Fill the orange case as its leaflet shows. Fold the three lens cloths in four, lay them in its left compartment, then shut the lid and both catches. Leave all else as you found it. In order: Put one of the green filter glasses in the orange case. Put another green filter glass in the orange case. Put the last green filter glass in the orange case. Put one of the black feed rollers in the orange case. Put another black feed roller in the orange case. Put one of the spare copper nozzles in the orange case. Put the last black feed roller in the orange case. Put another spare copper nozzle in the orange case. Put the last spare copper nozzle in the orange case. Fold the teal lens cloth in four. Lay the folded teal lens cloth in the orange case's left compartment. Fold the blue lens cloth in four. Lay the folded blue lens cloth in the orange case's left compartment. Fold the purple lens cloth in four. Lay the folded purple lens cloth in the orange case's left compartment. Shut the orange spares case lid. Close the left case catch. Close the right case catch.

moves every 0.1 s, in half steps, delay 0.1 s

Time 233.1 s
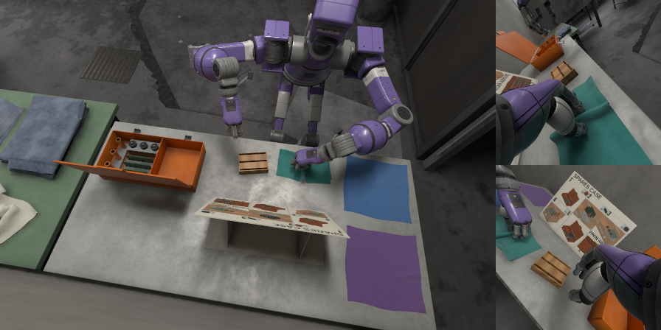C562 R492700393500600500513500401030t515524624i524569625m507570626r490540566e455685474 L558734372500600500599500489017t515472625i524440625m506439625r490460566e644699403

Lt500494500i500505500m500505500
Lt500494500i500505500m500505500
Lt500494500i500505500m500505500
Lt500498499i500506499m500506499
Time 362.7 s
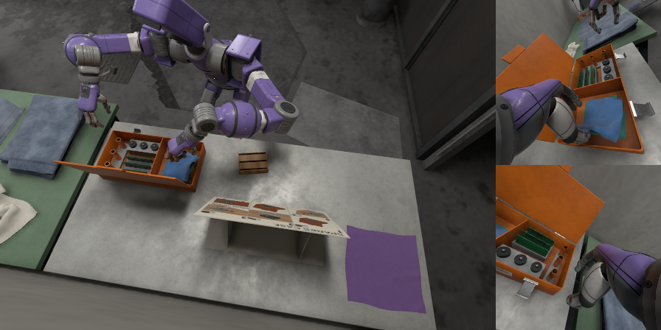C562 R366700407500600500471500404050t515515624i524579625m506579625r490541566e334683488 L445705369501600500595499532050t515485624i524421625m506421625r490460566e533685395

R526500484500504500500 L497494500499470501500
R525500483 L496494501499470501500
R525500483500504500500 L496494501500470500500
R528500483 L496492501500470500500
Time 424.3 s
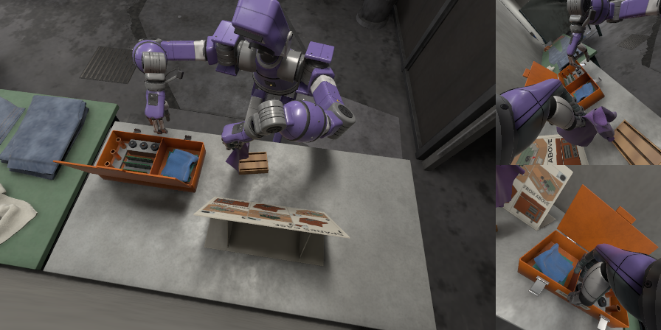C562 R423700399500600500484500401040t515519625i524575626m506574625r490541566e403687484 L490682364500600500598500481000t514462625i524450626m507449626r490457556e574671380

B508461493
B508461492
B508462493
B508463493
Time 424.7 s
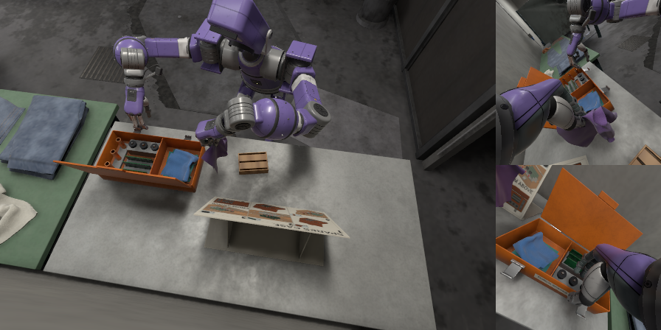C562 R404700404500600500482500402040t515519625i524575626m506574625r490541566e386687489 L471682368500600500598500479000t514462625i524450626m507449626r490457556e555671382

B508465493
B507467493
B507467494
B507468494
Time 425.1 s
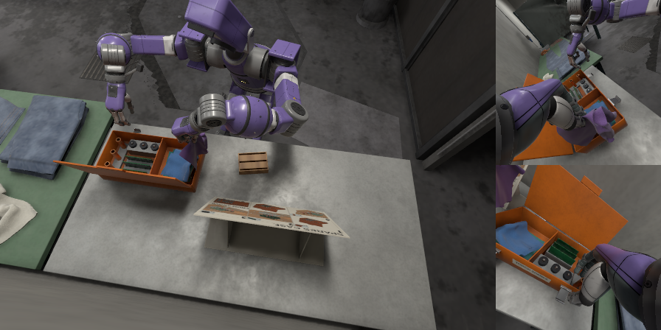C562 R387700409500600500480500402040t515519625i524575626m506574625r490541566e370687494 L453682371501600500597499477000t514462625i524450626m507449626r490457556e537671383

B507469494
B506471494
B505473495
B505474495
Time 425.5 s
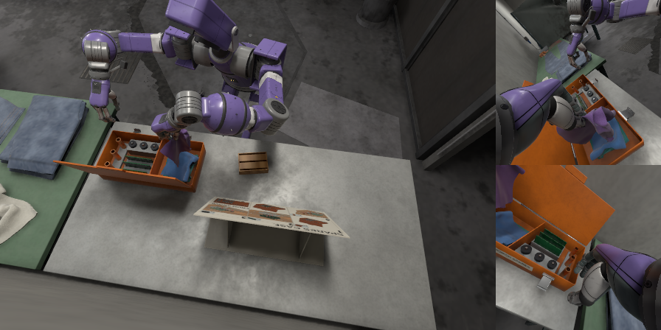C562 R372700413500600500478500402040t515519625i524575626m506574625r490541566e357687499 L438683374501600500597499475000t514462625i524450626m507449626r490457556e522671385

B505475496
B505477496
B505480496
B505481496
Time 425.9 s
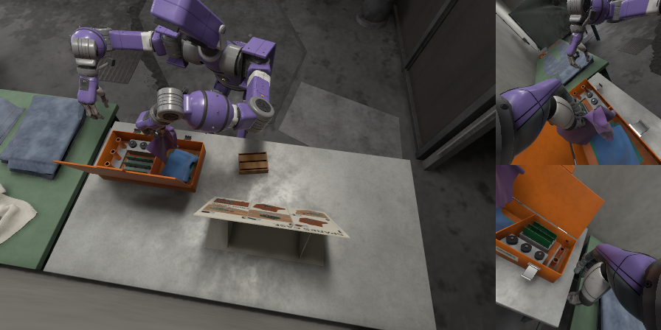C562 R361700416500600500477500403040t515519625i524575626m506574625r490541566e346687503 L426682377501600500597499474000t514462625i524450626m507449626r490457556e510671387

B504482497
B503484497
B503486497
B503488497
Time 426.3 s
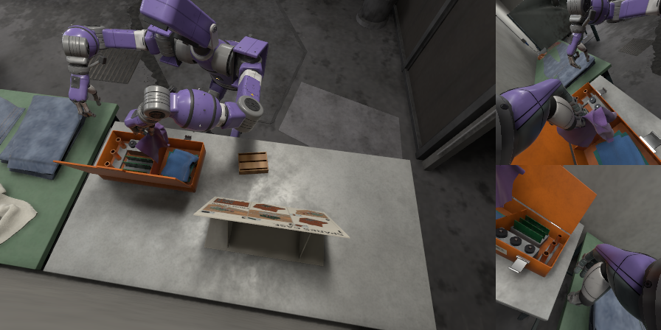C562 R353700419500600500476500403040t515519625i524575626m506574625r490541566e339687505 L417682379501600500596499473000t514462625i524450626m507449626r490457556e501671388

B502490498
B501493499
B501495499
B501496499
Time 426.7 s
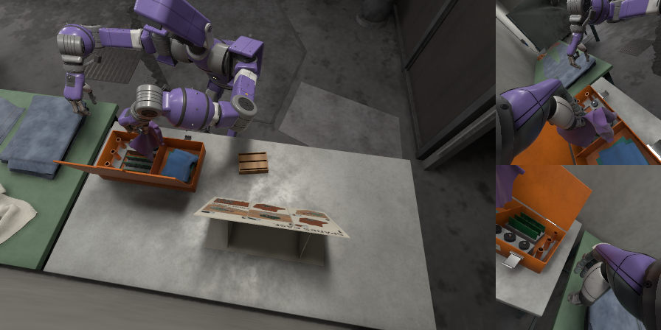C562 R348700420500600500476500403040t515519625i524575626m506574625r490541566e334687507 L413682380501600500596499472000t514462625i524450626m507449626r490457556e496671388

hold
hold
hold
hold
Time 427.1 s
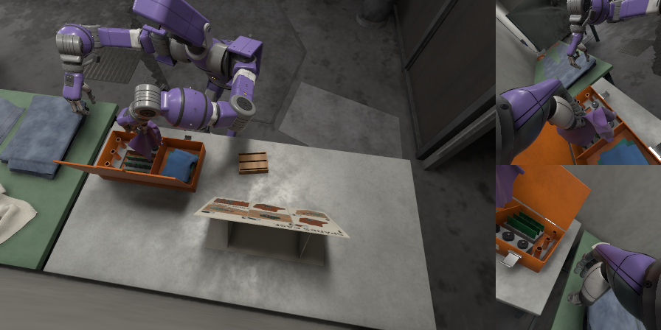C562 R347700421500600500476500403040t515519625i524575626m506574625r490541566e333687508 L412682380501600500596499472000t514462625i524450626m507449626r490457556e495671388

hold
hold
hold
hold
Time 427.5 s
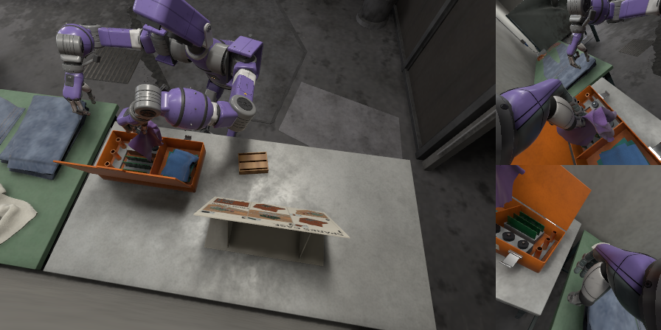C562 R348700421500600500476500403040t515519625i524575626m506574625r490541566e333687508 L412682380500600500596500472000t514462625i524450626m507449626r490457556e495671388

hold
L493500501500496500500
L487500504500492500500
L479502506500488500500
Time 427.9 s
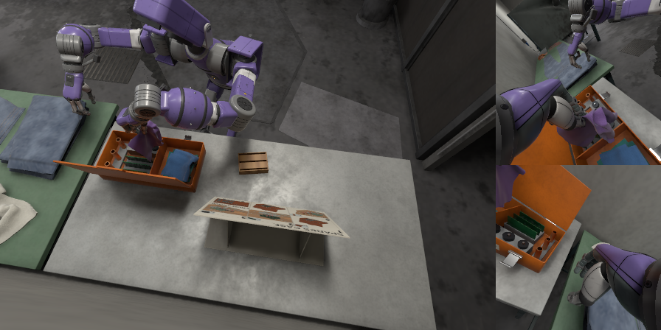C562 R348700421500600500476500403040t515519625i524575626m506574625r490541566e333687508 L412682380500600500596500473000t514462625i524450626m507449626r490457556e494671389

L473502506500484500500
L470502506500482500500
L469502507499482501500
L469504507499482501500
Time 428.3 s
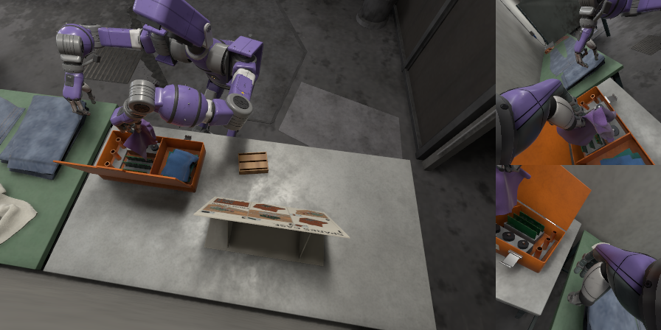C562 R348700421500600500476500403040t515519625i524575626m506574625r490541566e333687508 L405683381501600500599499485000t514462625i524450626m507449626r490457556e492670389

L470502509501482501500
L476502506501486501500
L484500504499490501500
L493500501
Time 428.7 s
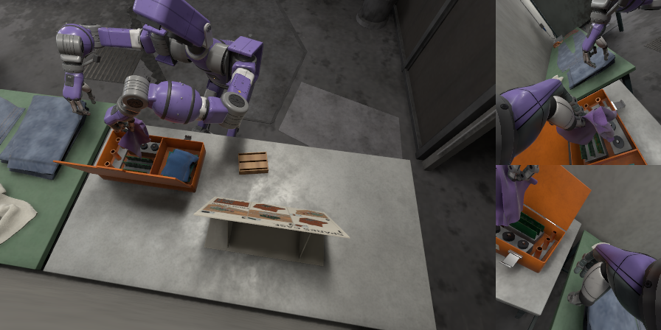C562 R348700421500600500476500403040t515519625i524575626m506574625r490541566e333687508 L400683383500600500600500497000t514462625i524450626m507449626r490457556e489669390

hold
hold
hold
hold
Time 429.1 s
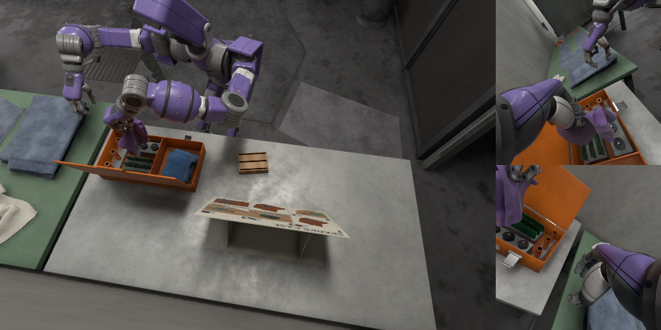C562 R348700421500600500476500403040t515519625i524575626m506574625r490541566e333687508 L399683383500600500600500498000t514462625i524450626m507449626r490457556e488669390

hold
hold
hold
L500506500
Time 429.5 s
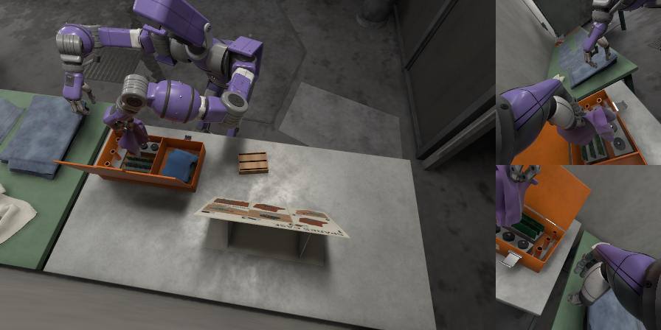C562 R348700421500600500476500403040t515519625i524575626m506574625r490541566e333687508 L399683383500600500600500498000t514462625i524450626m507449626r490457556e488669390

L501514499
L503524497
L506530497
L510534496501500499500e520512495
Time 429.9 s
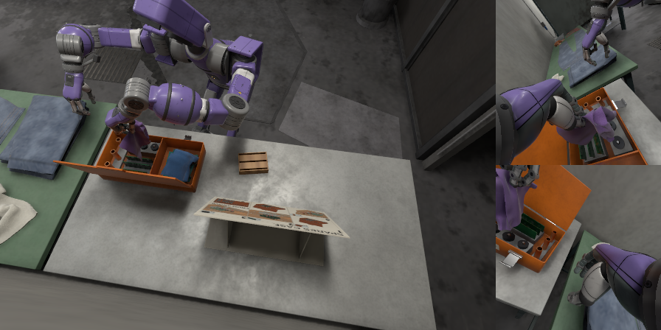C562 R348700421500600500476500403040t515519625i524575626m506574625r490541566e333687508 L400687382500600500600500498000t514462625i524450626m507449626r490457556e489670389

L516534494e521516494
L523532490e526522493
L529532487500502500500e530522494
L530528486
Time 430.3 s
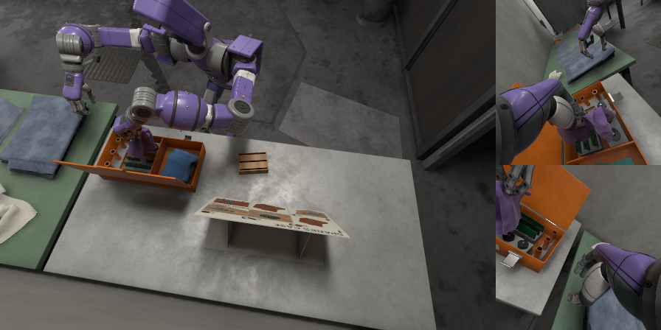C562 R348700421500600500476500403040t515519625i524575626m506574625r490541566e333686508 L403694381500600500600500498000t514462625i524450626m507449626r490457556e494674388

L530528486500504500500
L530528486
L532528484
L532526484501504501500
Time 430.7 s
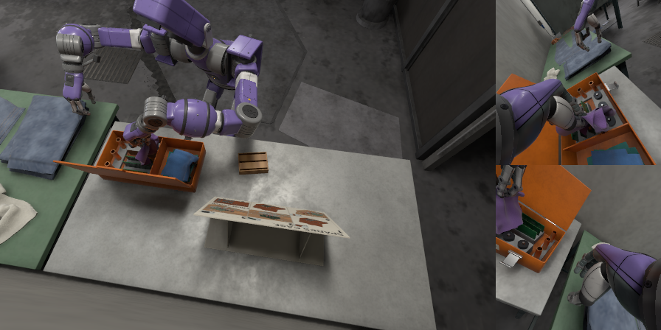C562 R348700421500600500476500403040t515519625i524575626m506574625r490541566e333687508 L410700378500600500600500496000t514462625i524450626m507449626r490457556e500679387

L532526484501506501500
L533528486501506501500
L533528486500506503500
L533526486500506503500
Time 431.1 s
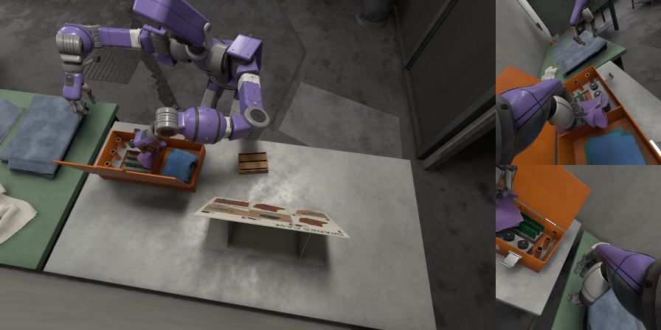C562 R348700421500600500476500403040t515519625i524575626m506574625r490541566e333687508 L417706375499600500600501492000t514462625i524450626m507449626r490457556e507684387

L533526483501506504500
L530522486501506504500e528514504
L525520488e527510505
L519516491500504500500e517508504
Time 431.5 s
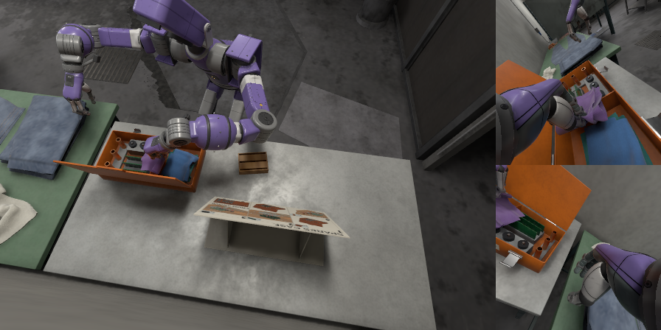C562 R348700420500600500476500403040t515519625i524575626m506574625r490541566e333687508 L423711372496600501599504488000t514463625i524450626m507449626r490457556e514688387

L514512495501504501500
hold
L501500499
hold
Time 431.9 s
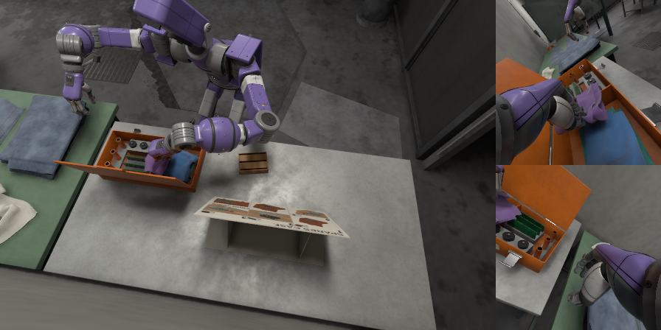C562 R348700421500600500476500403040t515519625i524575626m506574625r490541566e333687508 L426713371495600502599505486000t514463625i524450626m507449626r490457556e517690388

hold
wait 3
L503502500
L506504500
L507504499
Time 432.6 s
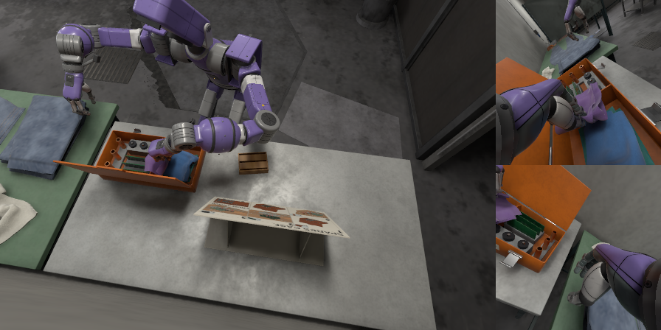C562 R348700421500600500476500403040t515519625i524575626m506574625r490541566e333687508 L426713371495600501599505486000t514463625i524450626m507449626r490457556e517690388

L510506499499500499500
L510506499
L510506499
L510506499
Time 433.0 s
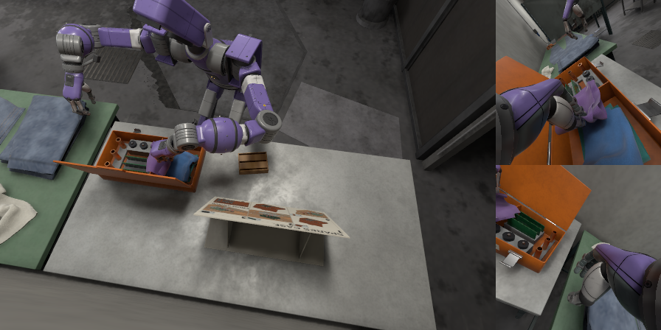C562 R348700421500600500476500403040t515519625i524575626m506574625r490541566e333687508 L428714370496600501599504486000t514463625i524450626m507449626r490457556e519690388

L511506500500502500500
L511506500
L510506499
L508506500499500499500
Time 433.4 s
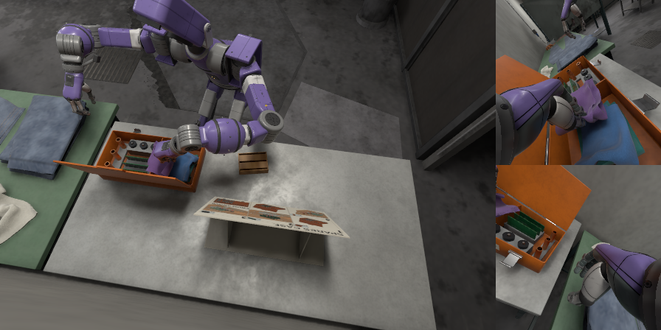C562 R348700421500600500476500403040t515519625i524575626m506574625r490541566e333687508 L430716370496600501599504485000t514463625i524450626m507449626r490457556e521691389

L508504500
L510506499
L511506498
L511506498
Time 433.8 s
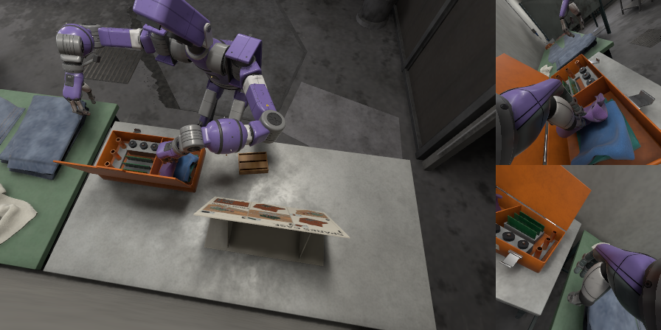C562 R348700421500600500476500403040t515519625i524575626m506574625r490541566e333687508 L432717370496600500599504485000t514463625i524450626m507449626r490457556e522692389

L510506499499502499500
L508506500
L510506499500500497500
L510506499
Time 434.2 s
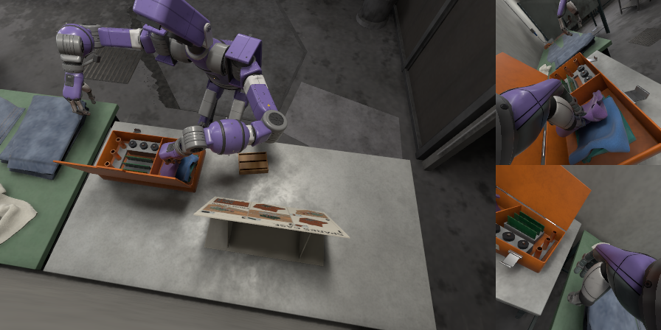C562 R348700421500600500476500403040t515519625i524575626m506574625r490541566e333687508 L434718370497600500599503484000t514463625i524450626m507449626r490457556e524692390

L511506498
L510506499
L510504499
L509504498
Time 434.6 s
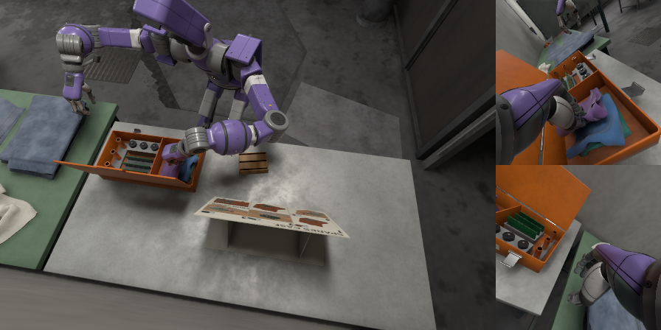C562 R348700421500600500476500403040t515519625i524575626m506574625r490541566e333687508 L437719370498600500599502485000t514462625i524450626m507449626r490457556e526693391

L509506498500500497500
L510506499
L511506498
L511506498
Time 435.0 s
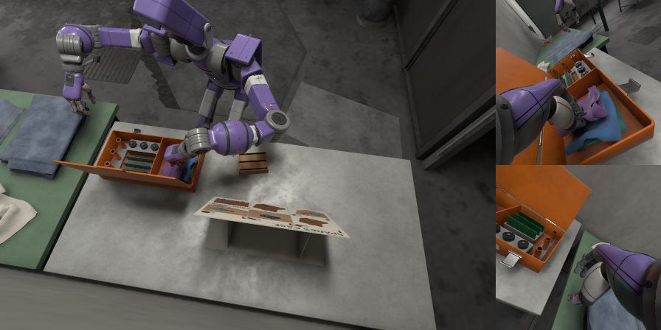C562 R348700421500600500476500403040t515519625i524575626m506574625r490541566e333687508 L439720369499600500599501485000t514462625i524450626m507449626r490457556e527693391

L510506499499500499500
L508506500
L507504499
L507504499
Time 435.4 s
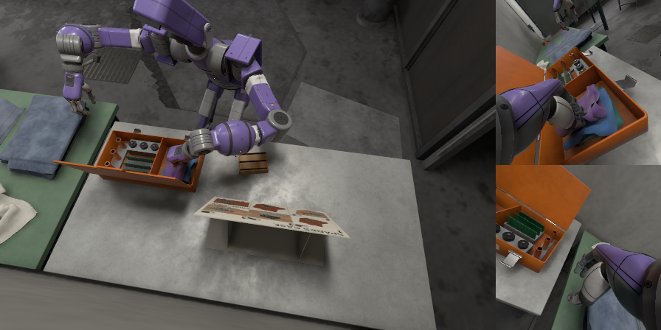C562 R348700421500600500476500403040t515519625i524575626m506574625r490541566e333687508 L441722369500600499599500485000t514462625i524450626m507449626r490457556e529694392

L506502497
hold
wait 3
Lt505463482i495517492m497517490
Lt503476490i498504498m498508494r500501503
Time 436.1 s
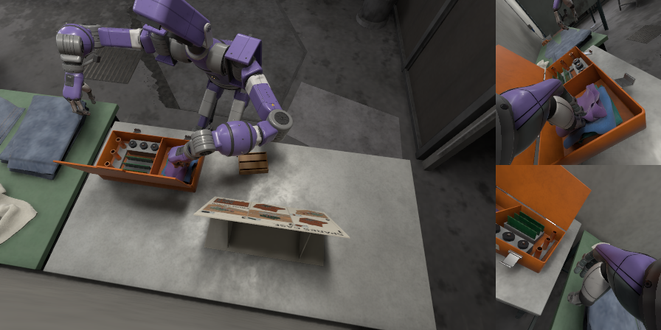C562 R348700421500600500476500403040t515519625i524575626m506574625r490541566e333687508 L442722369500600499599500485000t514462625i524450626m507449626r490457556e529694392

L503500500t501497497i500493500m499494498r500503506
Lt501509499i500488500m499487499r500501507
L506498500t501512500i500489499m501487500r500501506
L506498500t500512501i500489500r500500505
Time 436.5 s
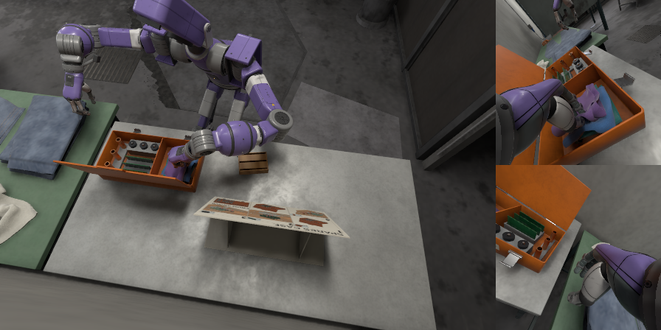C562 R348700421500600500476500403040t515519625i524575626m506574625r490541566e333687508 L442722369500600499599500485003t515461623i523444626m506443624r490460562e530694392

L504498499t500505500i500495499m500497500
L504498499t500501500i500498500r500500501
L504498499
hold
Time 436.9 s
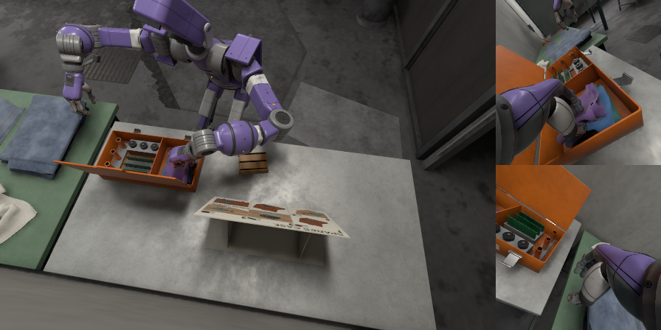C562 R348700421500600500476500403040t515519625i524575626m506574625r490541566e333687508 L443722369500600499599500485023t515472624i523434625m506434625r490460566e530694393

L503500500
hold
hold
hold
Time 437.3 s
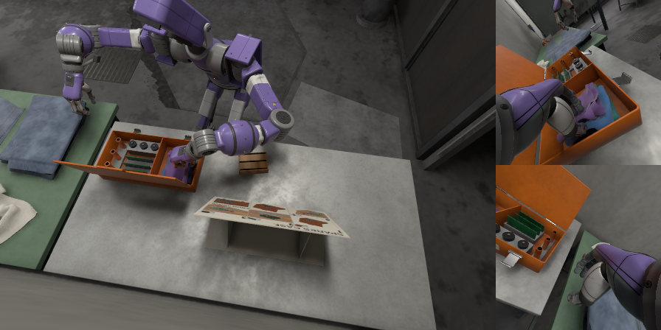C562 R348700421500600500476500403040t515519625i524575626m506574625r490541566e333687508 L444721368500600499599500485023t515472624i523434625m506434625r490460566e531694393

L511482498e508486503
L521464497
L521454497
L511452498
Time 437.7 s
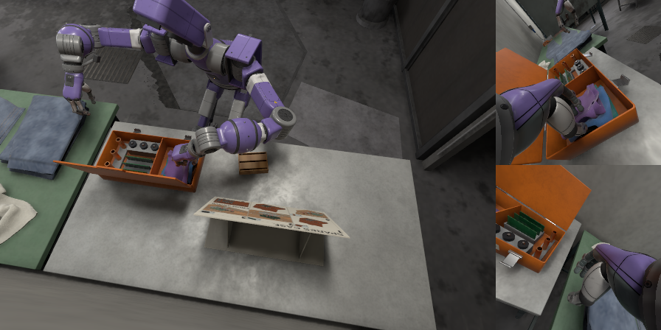C562 R348700421500600500476500403040t515519625i524575626m506574625r490541566e333687508 L447717368499600499599500485023t515472624i523434625m506434625r490460566e532691393

L504450499
L503452500
L503470500
hold
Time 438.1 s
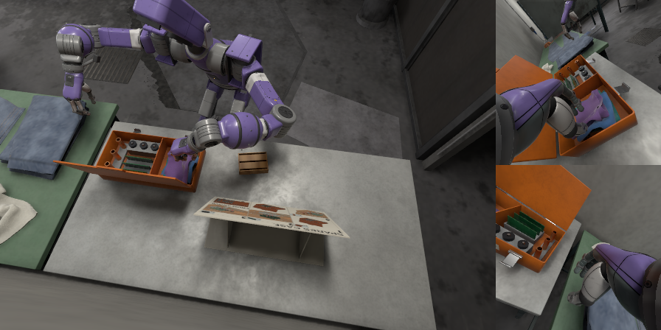C562 R348700421500600500476500403040t515519625i524575626m506574625r490541566e333687508 L448707368499600499599500485023t515472624i523434625m506434625r490460566e531688393

hold
L500500500
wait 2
R500496500 L500494500
R500484500e502498493 L500482500e489506497
R501466501e500490489 L500466500e479506495
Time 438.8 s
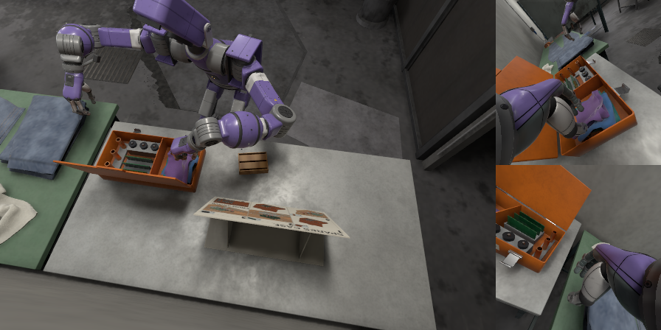C562 R348700421500600500476500403040t515519625i524575626m506574625r490541566e333687508 L448706368500600499599500485023t515472624i523434625m506434625r490460566e531687393

R501452501e502482485 L500454500e475498496
R500448500e504476483 L501450501e475488496
R499448499499500501500e503470486 L500448500e477480499
R500454500e503468492 L500456500e480476499
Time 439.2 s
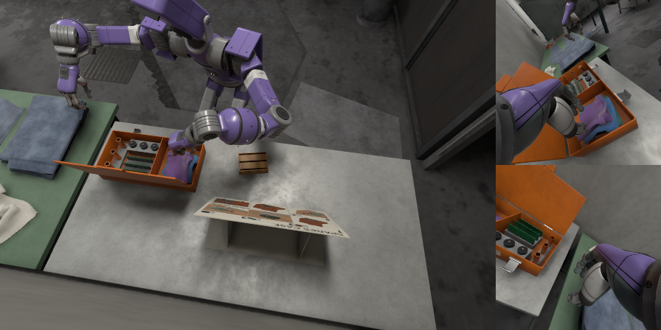C562 R348690421500600500476500403040t515519625i524575626m506574625r490541566e334683504 L448696368499600499599501485023t515472624i523434625m506434625r490460566e526686392

R500460500e503470494 L500460500e484476501
R500462500e503470494 L500462500499500499500e484476501
R500464500e503470494 L499464499e484476501
R500462500e503470492 L499462499e483478502
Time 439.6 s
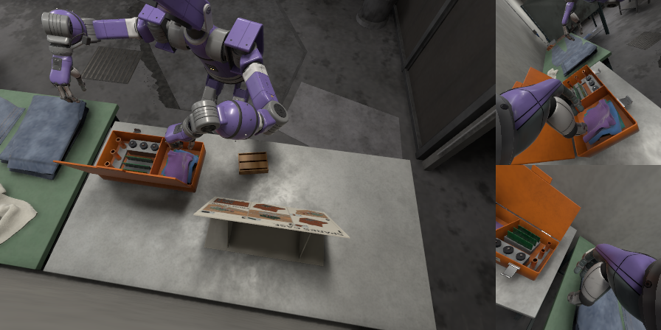C562 R348681421500600499476499403040t515519625i524575626m506574625r490541566e334676503 L448687368500600499599500485023t515472624i523434625m506434625r490460566e523682392

R500470500501500499500e504472496 L500470500e484482504
R499482499e503478500 L500482500e486490505
L500498500501500499500e489504502
hold
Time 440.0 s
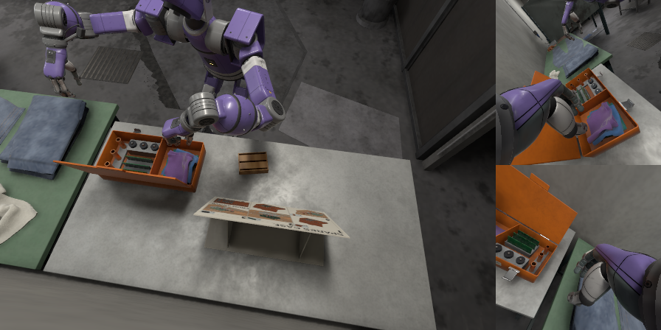C562 R348675421500600500475500403040t515519625i524575626m506574625r490541566e335671502 L448681368500600499599500485023t515472624i523434625m506434625r490460566e520678393

hold
hold
hold
B497499502
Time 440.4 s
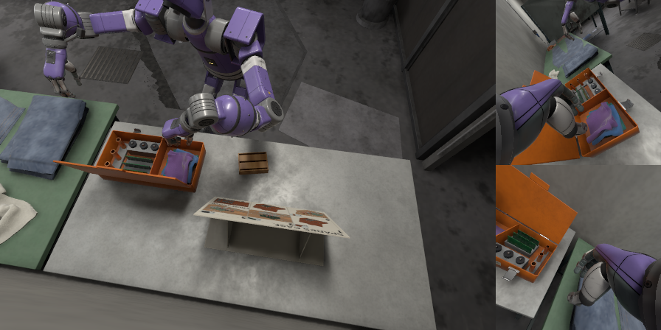C562 R348675421500600500476500403040t515519625i524575626m506574625r490541566e335671502 L448681368500600499599500485023t515472624i523434625m506434625r490460566e519679393

B486494507
B471488515
B459483522
B454481524
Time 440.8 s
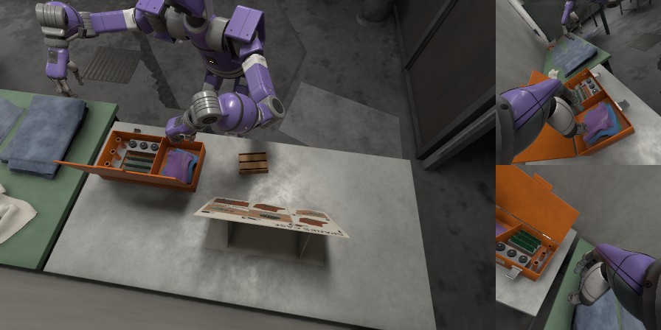C562 R349675423500600500478500403040t515519625i524575626m506574625r490541566e336671505 L451682372500600500599500487023t515472624i523434625m506434625r490460566e521679400

B458483521
B471488515
B488495507
hold
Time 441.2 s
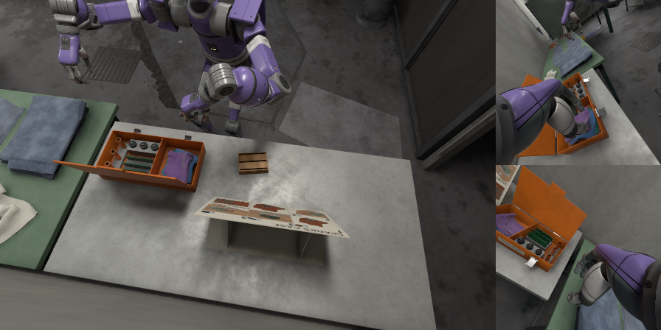C562 R355674437500600499484499401040t515519625i524575626m506574625r490541566e336671516 L460680393500600499600500493023t515472624i523434625m506434625r490460566e528679422

hold
hold
hold
hold
